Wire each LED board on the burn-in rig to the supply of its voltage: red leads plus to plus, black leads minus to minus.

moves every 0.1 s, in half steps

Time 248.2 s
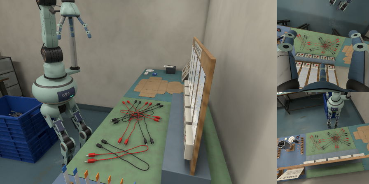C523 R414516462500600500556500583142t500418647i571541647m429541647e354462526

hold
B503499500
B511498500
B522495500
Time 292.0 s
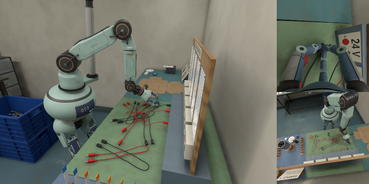C523 R529634503576563517549462421005t500487646i504502642m489509647e474508485

R494482498t500507497i501501501
R498494499m508490494
hold
hold
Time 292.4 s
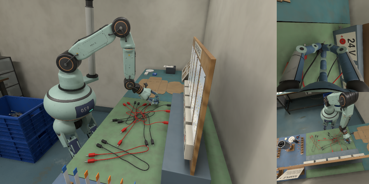C523 R528632503576563517549462421006t500487646i505503643m489508647e472506485

hold
R504484484501506498500t500509495i497498498m509488493
R508466467501514496500t500515492i491495494m516484488
R514452445502520494500t500516491i489494492m518483486
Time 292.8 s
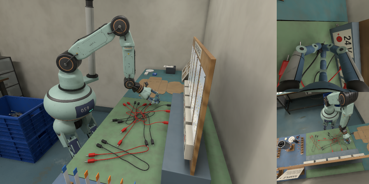C523 R529628500578561513544462419005t500487646i504502642m489508647e471503484

R520444430500524494500t500517491i490494493m519483486
R524442424500526494500i492495495
R528442421500526494500
R531442422498526493500
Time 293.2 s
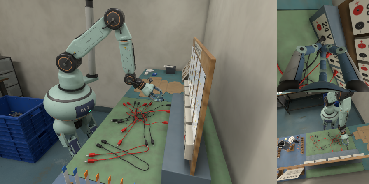C523 R535616483582558499527461412003t500487646i502501641m489507647e464494478

R535444423498526493500
R537448420498526493500t500518489i492494494m521482483
R537452418498524493500t500517490i494495495m519482485
R537456420498524493500
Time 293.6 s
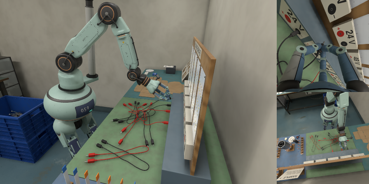C523 R541605467583554485510459409003t500487646i502501641m489507647e459489473

R534462425498524493500t499516491i496496497m518483486
R531472441498520495500t499518490i493495495m520482484
R526484460497512497500t499517490i495496496m519482485
R514492480t499519489i493495495m520481483
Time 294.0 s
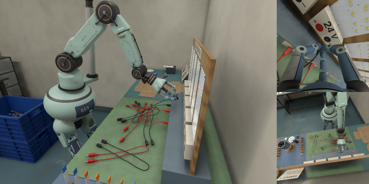C523 R549598452582550471494458409003t500487646i502501641m489507647e458489471

Rt499521488i491493493m523480481
Rt499523486i489492491m525479478
Rt499523486
Rt499523485i489493492
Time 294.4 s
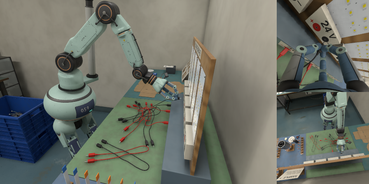C523 R550597451582549471493458410003t500487646i502501640m489507646e458489471

Rt499522486i490493493
hold
Rt499523486m525478478
hold
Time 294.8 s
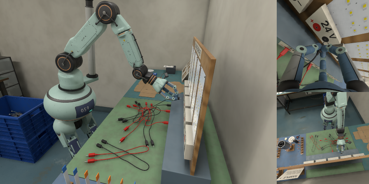C523 R550597451582549471493458410003t500487646i502501641m489507647e458489471

Rt499522486i491493493
hold
Rt499522486i492494494
hold
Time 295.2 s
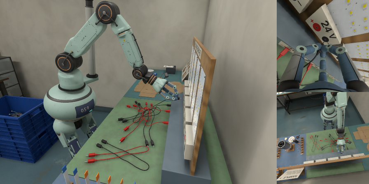C523 R550597451582549471493458410003t500487646i502501641m489507647e458489471

Rt499522486
Rt499522486
Rt499522486i493494495
R507500498501500503500t499522486
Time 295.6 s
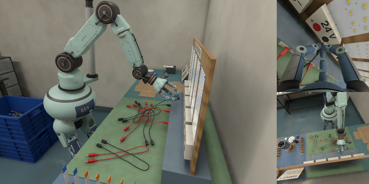C523 R550597451582549471493458410003t500487646i502501641m489507647e458489471

R514498497502500505500t499525483i491493493m527477475
R517498496t499526482i490493493m528476474
R517500494t498527482
R517502494t498525484
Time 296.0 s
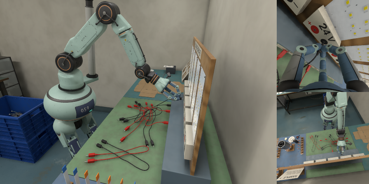C523 R553597450581552471494458409002t500488646i502501641m489507647e459489470

R521502495t498525484i491493493m528476473
R526504493t498525484m528476474
R527504491t498525483i492493494
R524502492t500524485i483491486m531483475
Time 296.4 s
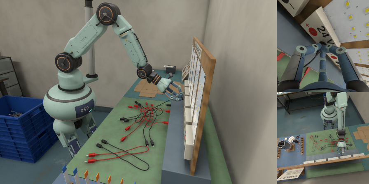C523 R556597449581552471494458409002t500487646i501501640m488506646e460491470

hold
R507504498
R498504499
R498504499
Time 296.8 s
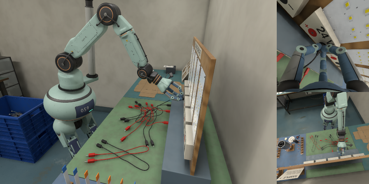C523 R556597449581552471494458409002t500488646i502501640m490508646e460491470

hold
hold
Rt500513493i490494492m517488489
R503502497t500501499i499499499m502499499
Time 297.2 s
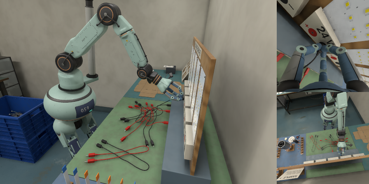C523 R556597449581551471494458409002t500488646i502501640m490508646e460491470

Rt500498500i502501500m498501500
R501500498500496500500t500496500i504502501m497502500
R493492502499484502500t500492500i511507503m492504500
R482484504501470503500t500490501i513508505m491503500
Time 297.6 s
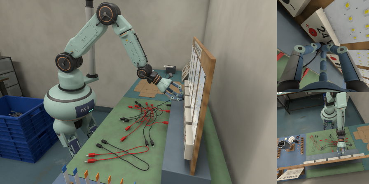C523 R556597449581552473497458409008t500484646i504502641m487510647e459490469

R469478510501464503500t500494501i512507505m494502500
R461476518501464503500i509505503m497500500
R455482528501464503500i505503502
R452490536499462502500t500504500i500500501m503497500
